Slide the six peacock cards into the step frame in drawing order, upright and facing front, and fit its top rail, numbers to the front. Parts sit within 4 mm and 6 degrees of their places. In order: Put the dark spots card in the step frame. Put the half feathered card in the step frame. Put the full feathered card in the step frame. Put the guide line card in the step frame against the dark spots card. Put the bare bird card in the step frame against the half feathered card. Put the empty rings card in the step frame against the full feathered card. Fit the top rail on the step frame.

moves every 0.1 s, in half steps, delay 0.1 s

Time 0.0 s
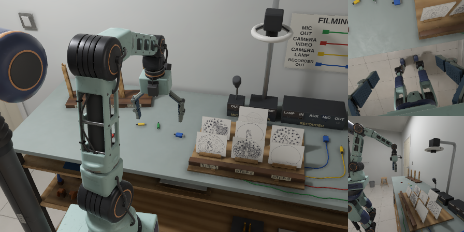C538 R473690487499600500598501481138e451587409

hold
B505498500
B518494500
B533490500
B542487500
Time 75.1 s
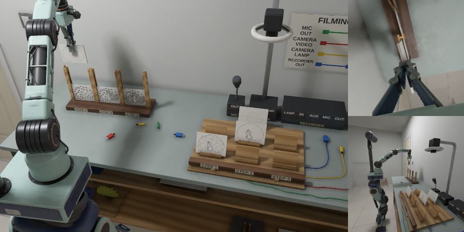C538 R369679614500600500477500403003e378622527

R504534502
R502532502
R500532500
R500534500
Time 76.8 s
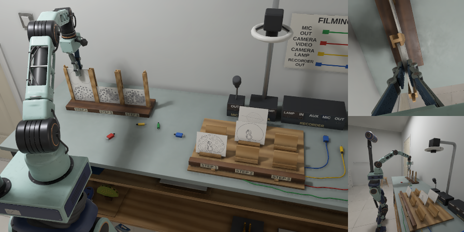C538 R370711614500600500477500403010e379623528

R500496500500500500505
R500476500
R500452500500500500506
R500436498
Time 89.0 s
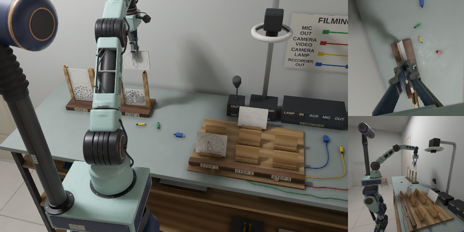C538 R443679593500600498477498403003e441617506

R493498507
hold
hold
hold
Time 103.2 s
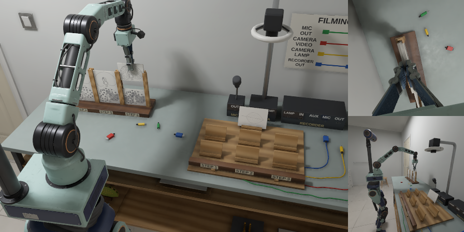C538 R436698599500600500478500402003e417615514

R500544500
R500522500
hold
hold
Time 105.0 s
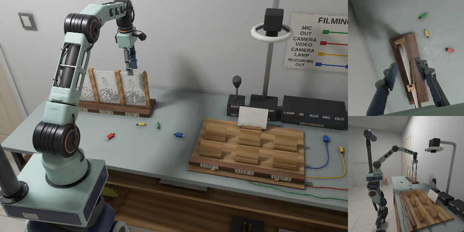C538 R439699596500600500478500402055e417614513

R570502428500502500500
R576514421
R578514421
R576514421
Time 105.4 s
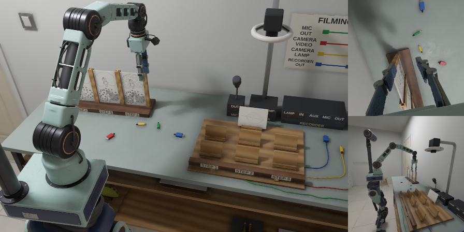C538 R455699580500600500477500403055e421606502

R574514423498502500500
R576514421
R578514421
R576514423
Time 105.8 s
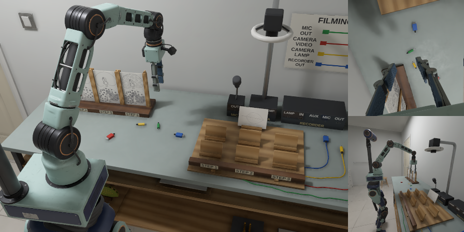C538 R471702563500600500476500403055e426602494

R576514423500502500500e529494467
R574514423e531498467
R576514421
R574514421
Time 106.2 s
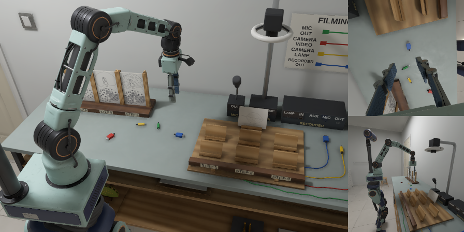C538 R488705546500600501476500403055e432600486

R576514421498502500500
R576514423
R576514423
R576514423500502498500
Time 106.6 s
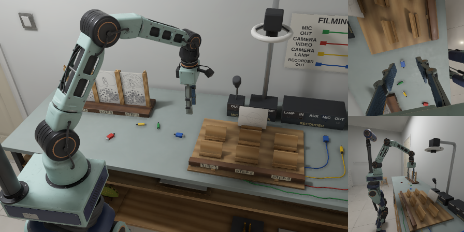C538 R502708531499600500475500403055e439602481

R574514423
R574514423
R576512423
R576514423500502500500
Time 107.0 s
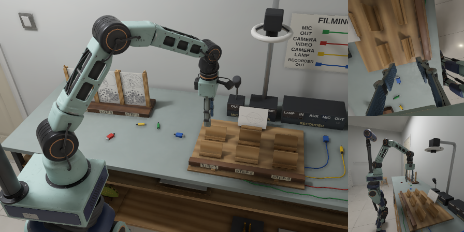C538 R519711514500600500474500403055e447605477

R576514423
R576514421500502498500
R576514421
R574514423e551540467
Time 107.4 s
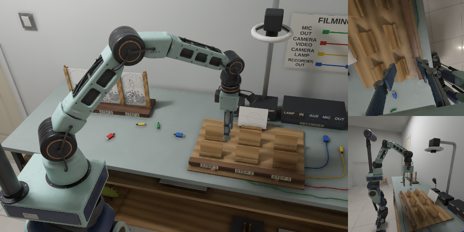C538 R538714495499600501473500404055e457612472

R570518428498502498500e549544468
R550530448
R524536478
R508524495
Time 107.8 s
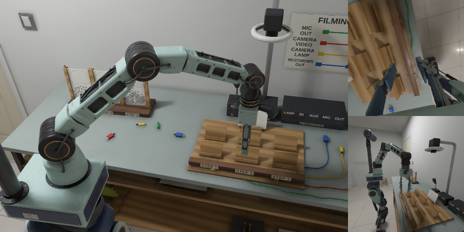C538 R550719482499600500472500404055e468621465

R502508498
hold
R500500502500500500500
R500500502
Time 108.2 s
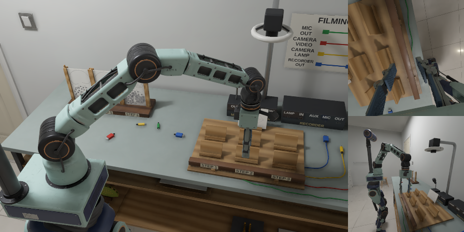C538 R551722481500600500472500404055e469622465

hold
R500504500
R502524502
R502550504
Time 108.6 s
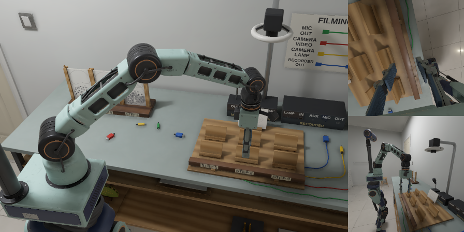C538 R551722481500600500472500404055e469623465

R502576504
R504586504502500500493
R504580502
R502564500500500498490
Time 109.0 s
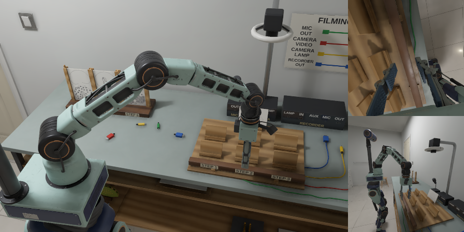C538 R551737482499600500472500404051e473629466

R500552500
R500542500500500500500
R500522500
R500506500
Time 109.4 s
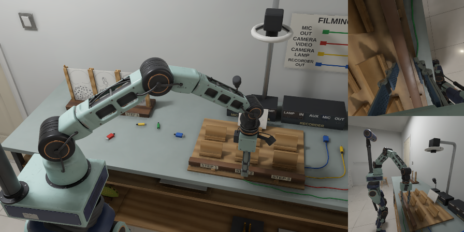C538 R552750482499600500472500404042e476635467

hold
R500500500500500500460
R500500500500500500460
R500500500500500500460
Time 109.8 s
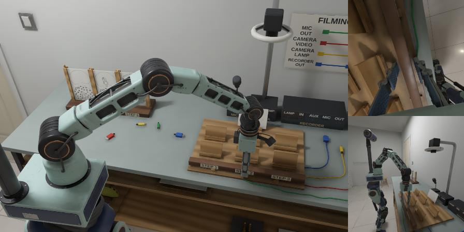C538 R552750482500600500472500404038e477636467

hold
hold
hold
hold
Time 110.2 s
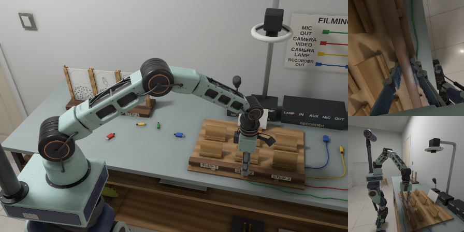C538 R552750482500600500472500404025e476636467

hold
R500478500
R498452502
R489428509
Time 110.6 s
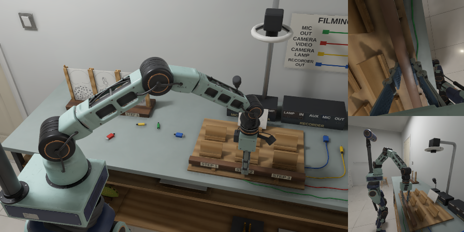C538 R552747482500600500472500404025e476635467

R474418520
R451434538
R429458556500498500500
R419470563
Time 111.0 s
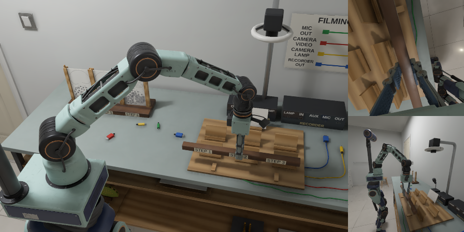C538 R544732488500600501472501404025e469623469

R419470563
R421472563
R419472563
R419472563500498502500
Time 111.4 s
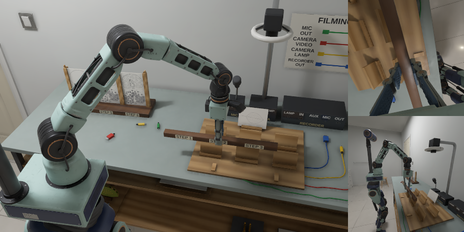C538 R526726502501600500473501404025e456611475

R419470563e453466510
R421472563
R419472565
R419472565
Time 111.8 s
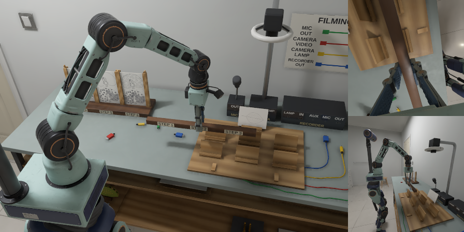C538 R510720515501600500473501404025e444603478

R419470565500498502500
R419470563
R421472563
R419472563
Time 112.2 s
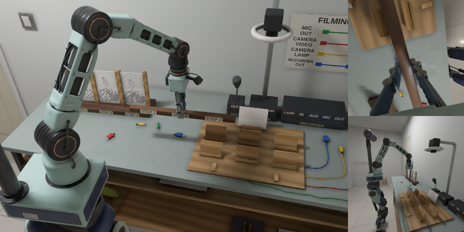C538 R490713531500600500474500403025e434599481

R419472565
R419472565
R419472565500498500500
R419470563
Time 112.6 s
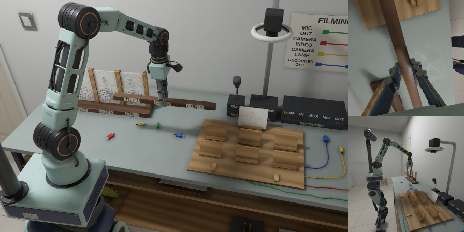C538 R473708545500600500474500403025e425596483

R419470565
R421472563500498502500
R421472565
R419474563e485506517
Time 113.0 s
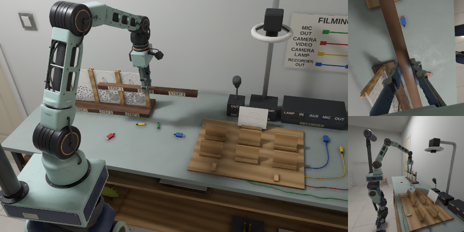C538 R457702557500600499475499403025e418595487

R419474563
R419478565
R417482567502498502500
R417486567
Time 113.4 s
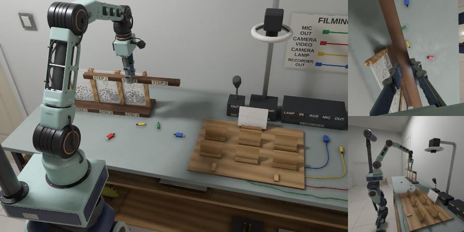C538 R437696573500600499475499403025e415597492

R415488565
R417492565
R415494567500498500500
R417498567
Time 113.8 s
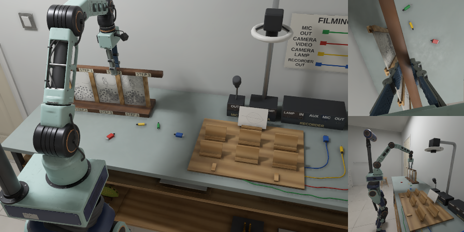C538 R418694588500600499476499403025e410602501

R421500563
R436502550
R455502534
R479500518
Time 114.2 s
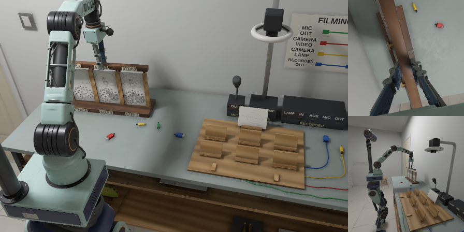C538 R403694600500600499477499403025e403611513

hold
hold
hold
hold
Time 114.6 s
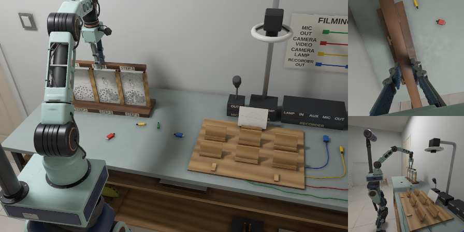C538 R401694602500600499477499403025e402613515

hold
R503500512
R508502523500498500500
R508508525
R506510518
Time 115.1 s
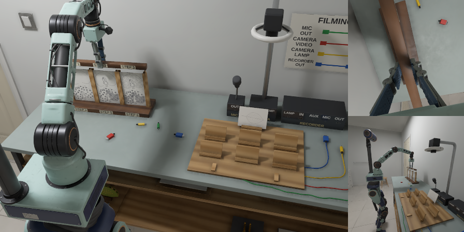C538 R402694604500600499477499403025e403615517

R503510508
R500510502
R500510500
R500510500
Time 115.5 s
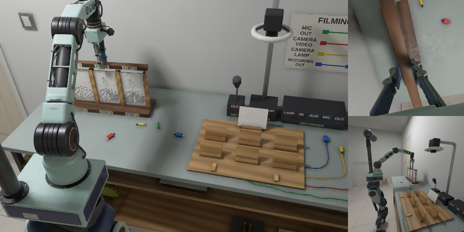C538 R403697607500600499478499403025e403618519

R500512500
R500512500
R500514500
R500514500
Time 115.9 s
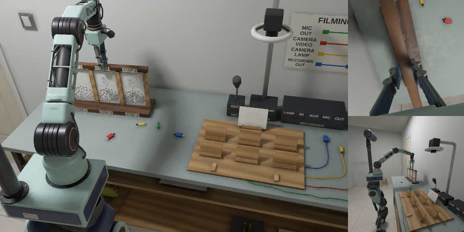C538 R403700607500600499477499403025e403618519

hold
hold
R500504500500500500515
hold
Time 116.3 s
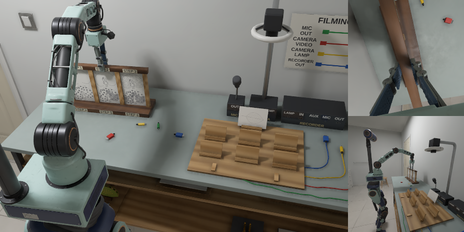C538 R403701607500600499477499403025e403619520

hold
hold
R500486500500500500509
R500464500
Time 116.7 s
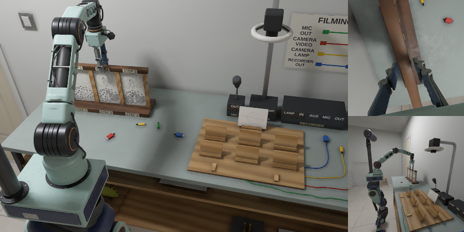C538 R403701607500600499477499403042e403619520

R500440500500500500509
R500424498
R500420500
R500422500
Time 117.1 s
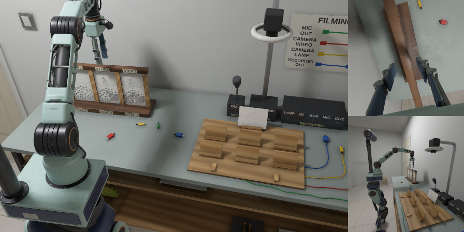C538 R403687606500600500477499403055e403617519

R500436500
R500452500
R500474500
R500490500
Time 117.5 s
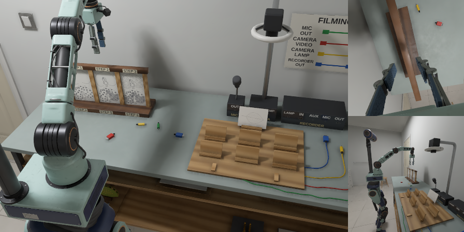C538 R403674607500600500477500403055e402619520

hold
hold
hold
R496518482502488498508
R493536464502474498519
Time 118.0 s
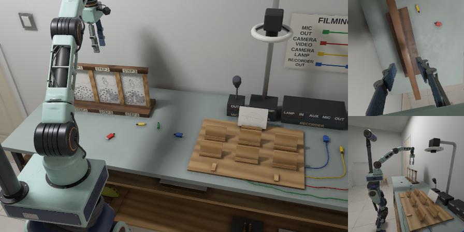C538 R403674607500600499477499403055e402619520

R490542451502466496500e507438439
R488548449504464496517
R488552451504462496500
R488552453502462496507
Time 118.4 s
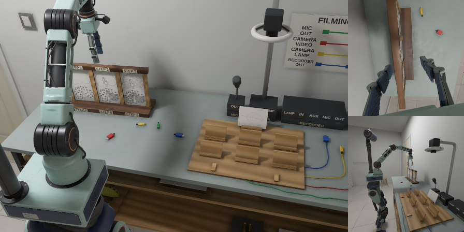C538 R401682599502600501497501400076e402606508

R493550460502462496500
R493550468502464496500
R494550474502464496503
R494550480502462496500
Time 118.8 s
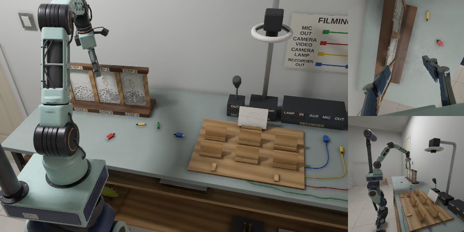C538 R399694588505600505529504404087e403600500

R497550486504462496500
R497550490503462494500
R497550492504462496500
R497550492502462496500
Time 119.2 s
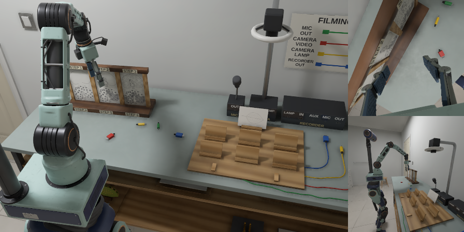C538 R398706585507599509555504417090e403599499

R497550492502462496500
R497548494504464496500
R499548494504464496500
R497550492504462496500
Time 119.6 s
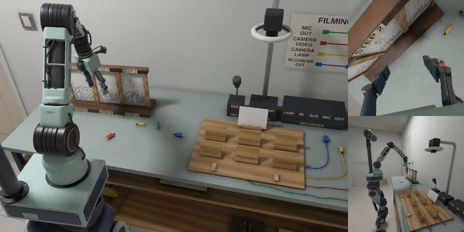C538 R397717584507599513577503436090e405601500

R497550494504462496500
R497550494504464496500
R499556494504464496500
R497562492502466496500e514522525
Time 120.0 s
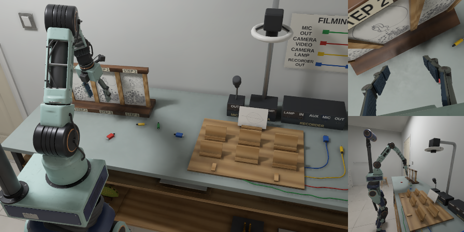C538 R397728582505598518592502461090e406603503

R498558496502478496500e508524527
R500552498
R500530498500498500500
hold
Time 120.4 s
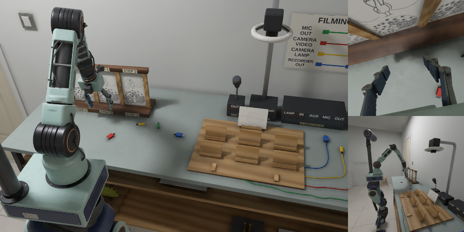C538 R397741581505598520597500477090e408608508

R500500500
hold
R500504502
R503518506
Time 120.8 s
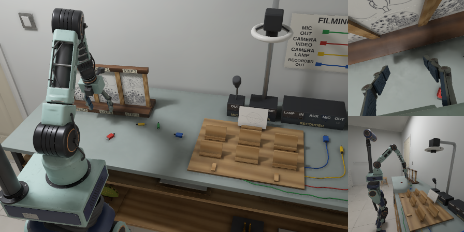C538 R397742581505598520597500477090e408608509

R503534512
R503544516
R505546516502502500500
R506536518
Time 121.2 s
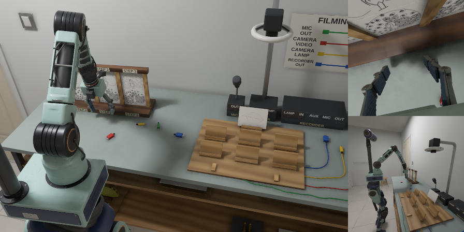C538 R397748583505598520597500477090e408612514

R504520522
R504508524500498500500
R504502526500494500500
R503500538502490500500
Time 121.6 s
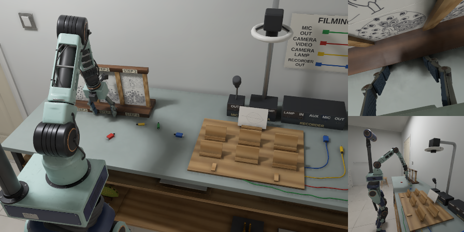C538 R398754587505598519597500477090e408617518

R503500556504484502500
R503500562506482501500
R501500558506482501500
R496500552504482502500
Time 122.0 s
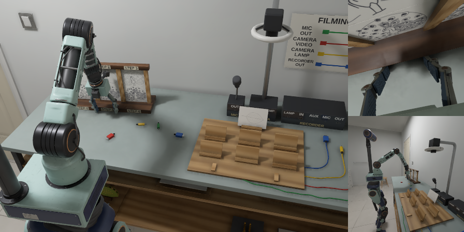C538 R399754593504598519599499483090e411622521

R496498549504482502500
R495498535
hold
hold
